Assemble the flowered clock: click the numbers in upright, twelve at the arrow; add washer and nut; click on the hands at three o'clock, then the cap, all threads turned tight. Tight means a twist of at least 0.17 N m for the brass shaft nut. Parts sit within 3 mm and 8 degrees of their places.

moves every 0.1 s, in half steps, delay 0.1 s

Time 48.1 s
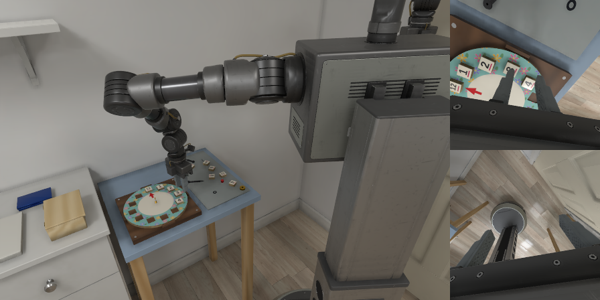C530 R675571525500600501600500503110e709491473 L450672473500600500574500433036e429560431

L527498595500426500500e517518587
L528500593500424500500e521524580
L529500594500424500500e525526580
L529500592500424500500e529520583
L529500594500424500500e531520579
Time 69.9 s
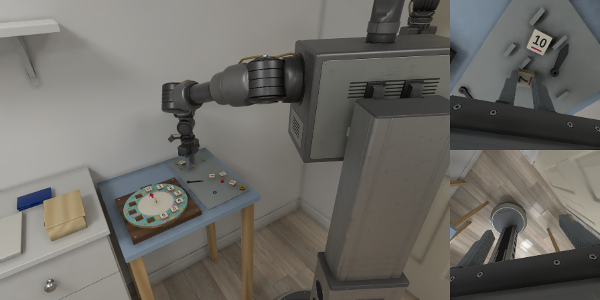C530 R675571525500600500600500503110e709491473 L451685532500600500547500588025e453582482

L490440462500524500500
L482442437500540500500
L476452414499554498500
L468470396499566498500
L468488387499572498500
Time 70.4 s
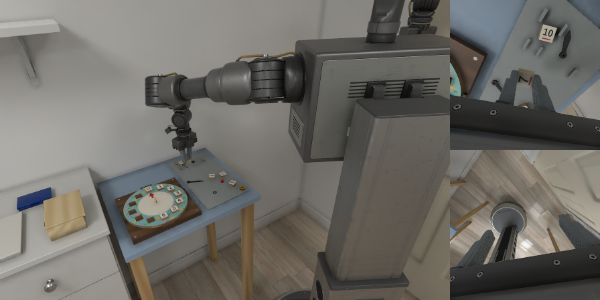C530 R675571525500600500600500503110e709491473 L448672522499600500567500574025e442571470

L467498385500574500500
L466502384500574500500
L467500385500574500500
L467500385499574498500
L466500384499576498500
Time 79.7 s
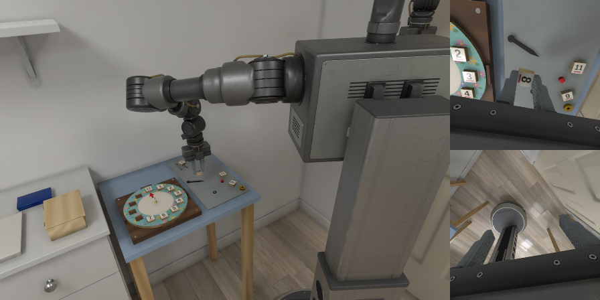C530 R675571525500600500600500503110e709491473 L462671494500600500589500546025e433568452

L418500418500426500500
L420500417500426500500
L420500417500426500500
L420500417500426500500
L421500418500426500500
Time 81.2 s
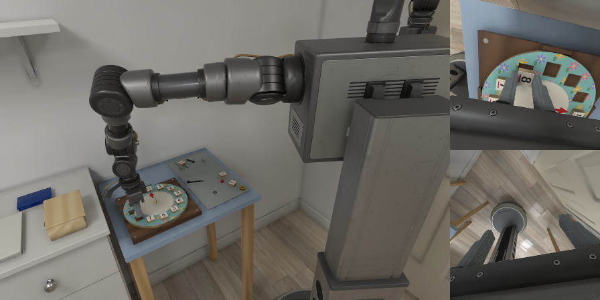C530 R675571525500600500600500503110e710491473 L412678442501600500449500586025e429553416

hold
hold
hold
L501502502
L502502503
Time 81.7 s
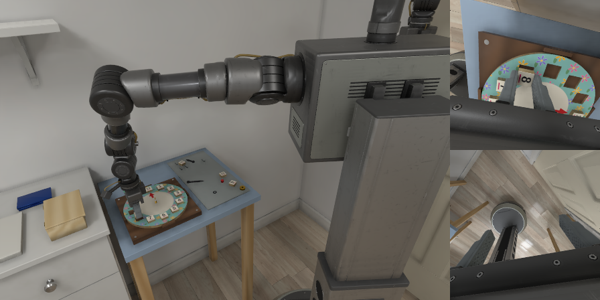C530 R675571525500600501600500503110e710491473 L412678442500600500449500586025e429553416

hold
hold
hold
L499504498
L499508498
L499510498
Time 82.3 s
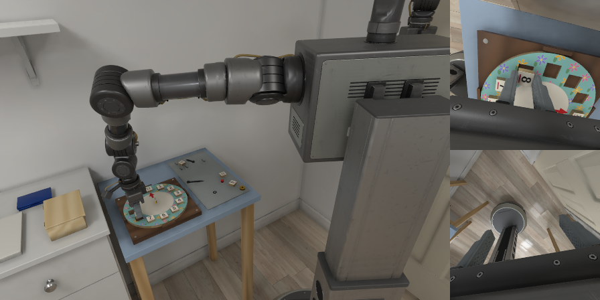C530 R675571525500600501600500503110e710491473 L412678442500600500449500586025e429553417

L500510500
L500510500
L502510499
L502512499
L500514500
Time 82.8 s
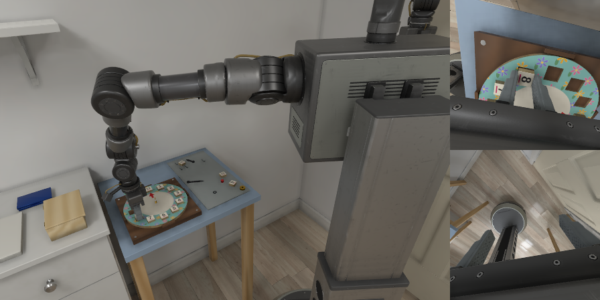C530 R675571525500600501600500503110e710491473 L412681442501600500449500586025e428555419

L500516500
L500516500
L500518500500500500500
L500516500
L500510500
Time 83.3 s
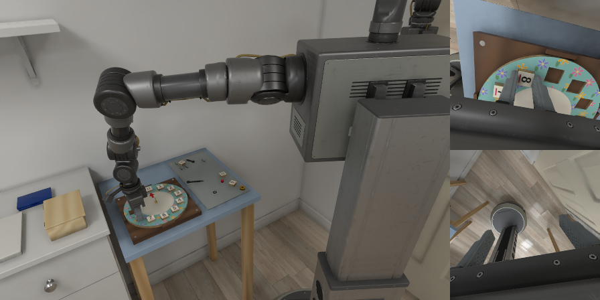C530 R676571525500600501600500503110e710491473 L412682442500600500449499586025e428556420

L501502502
L501500502
hold
hold
hold
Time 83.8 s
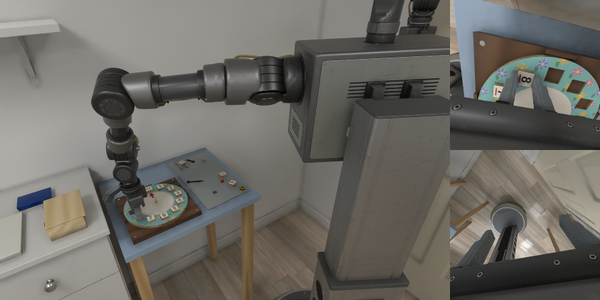C530 R675571525500600501600500503110e709491473 L412682442500600500449500586025e428555419

L501500502500500500511
hold
L500500500
hold
L501488497
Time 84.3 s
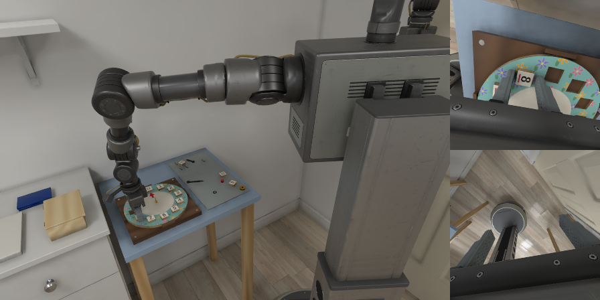C530 R675571525500600501600500503110e709491473 L412682442500600500449500586036e428555419

L502470499
L507456505500498500500
L524450514500496500500
L548460528500492500500
L570478543500490500500
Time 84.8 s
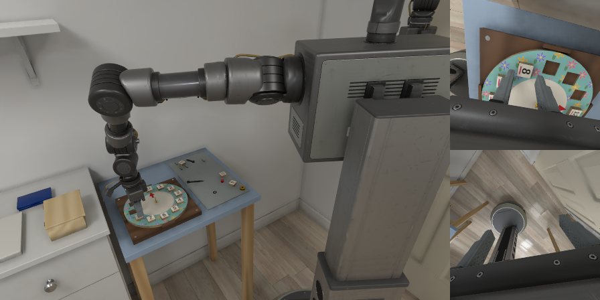C530 R675571525500600501600500503110e710491473 L414675443500600500448500585036e429551414

L590494557499486498500
L603500563499484498500
L608502565499482498500
L608502565500482500500
L609500566500482500500
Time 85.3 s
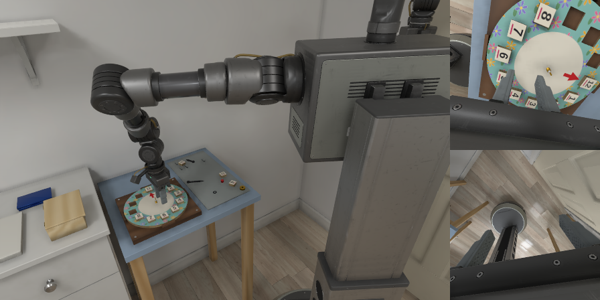C530 R675571525500600500600500503110e709491473 L435672456500600500439500579036e428553418

L611500565500482500500
L611500565500482500500
L609500566500482500500e513542596
L609500566499482498500
L609500566499482498500
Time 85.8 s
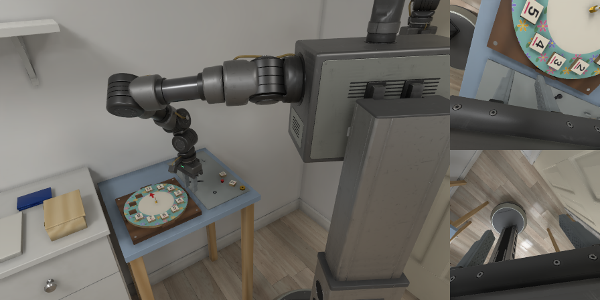C530 R675571525500600501600500503110e709491473 L461672472500600500427500569036e429563436

L611506565500482500500
L611514565500482500500
L606524561500482500500e561548619
L597534557500484500500
L581536548500486500500
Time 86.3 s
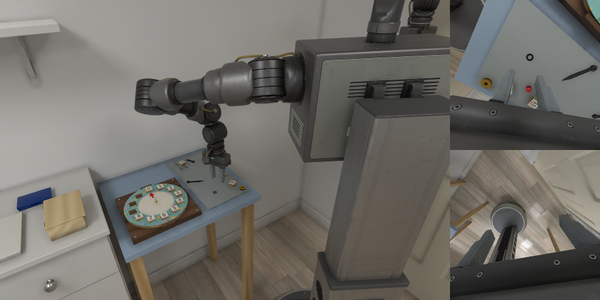C530 R675571525500600501600500503110e710491473 L487674488500600500418500557036e440574464

L559534535500490500500
L535526521500494500500
hold
L503504501
hold
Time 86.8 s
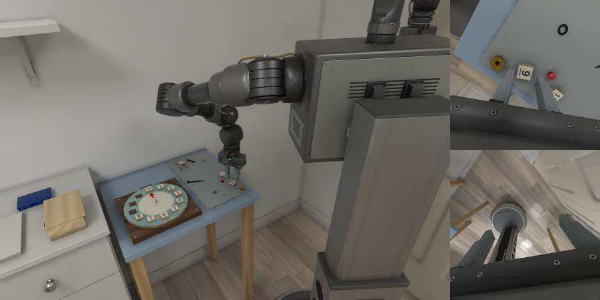C530 R675571525500600501600500503110e709491473 L501681496500600500414500551036e450582478

hold
hold
hold
hold
L499498498
hold
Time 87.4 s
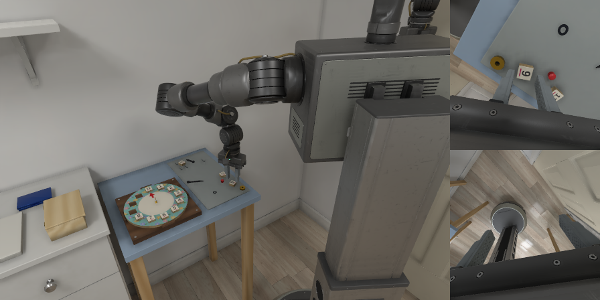C530 R675571525500600500600500503110e709491473 L500681496500600500414500551036e450582478

hold
hold
L501510502
L503520501
L502524499
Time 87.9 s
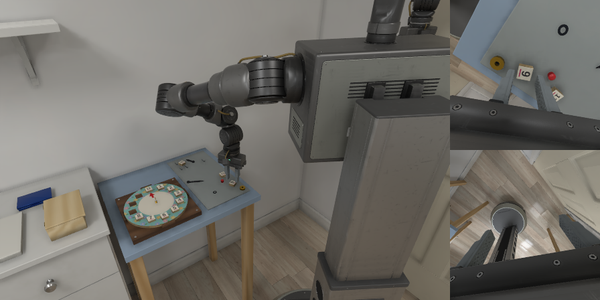C530 R675571525500600501600500503110e709491473 L500682496500600500414500551036e450582478

L501520497
L500514500
L500510500
L500506500
L500502500500498500464
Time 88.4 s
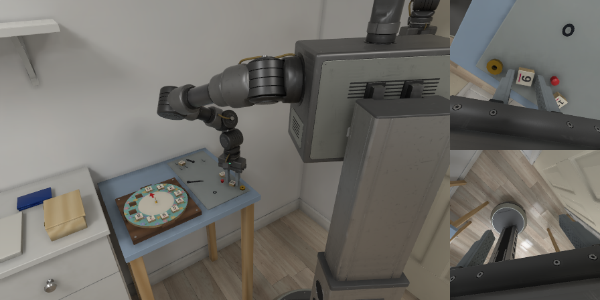C530 R675571525500600501600500503110e709491473 L500686495500600500414500551036e451585477

hold
L500500500
hold
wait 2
L499496498
L499480498
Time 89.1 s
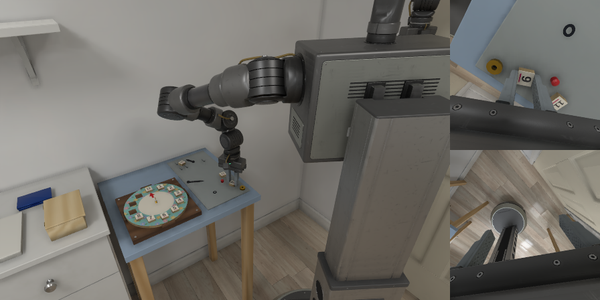C530 R675571525500600501600500503110e709491473 L501686496500600500414500550025e451585477

L497458499
L484444493500504500500
L463440484500506500500
L434444469500510500500
L412452458500512500500e436442417
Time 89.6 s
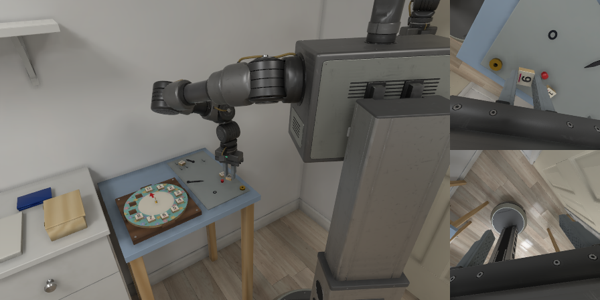C530 R675571525500600500600500503110e709491473 L496675494500600500415500553025e447579475

L393470450500516500500
L384488446500518500500
L380498444500518500500
L378500443500518500500
L379500445500518500500
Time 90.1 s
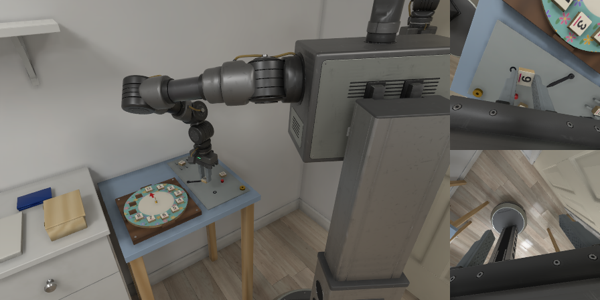C530 R675571525500600500600500503110e710491473 L470670481500600500423500564025e433567450

L380500444500518500500
L381500446500518500500
L381500446501518502500
L379500445501518502500
L379498445501518502500
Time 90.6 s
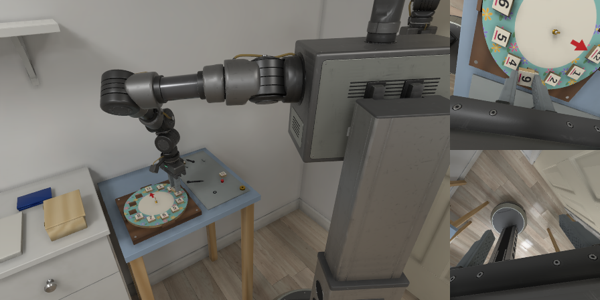C530 R675571525500600501600500503110e710491473 L441671468500600500433500575025e428558428

L379500445500518500500
L380504444500518500500
L390516448500516500500
L401528455501514502500
L424534468499512503500
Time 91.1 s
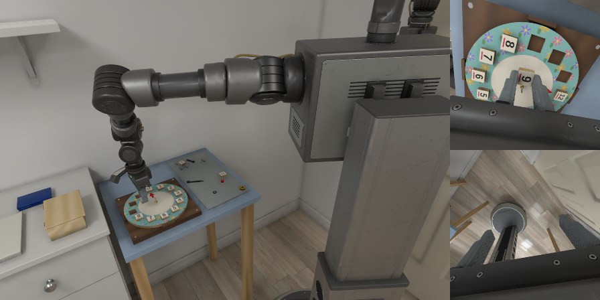C530 R675571525500600501600500503110e710491473 L413672454501600500445500583025e428553419

L448532477498508501500
L472520488
L490508494500502500500
hold
hold
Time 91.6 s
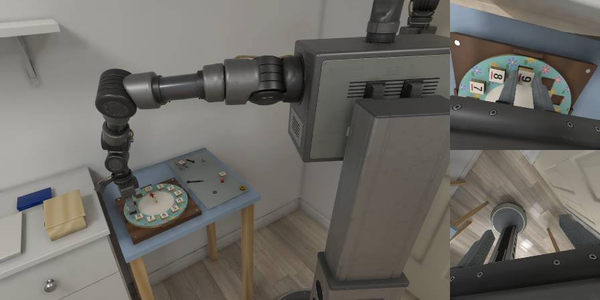C530 R675571525500600501600500503110e710491473 L403678450500600500449500586025e428557423

hold
hold
L503504501
L504510502
L503512501
L500510500
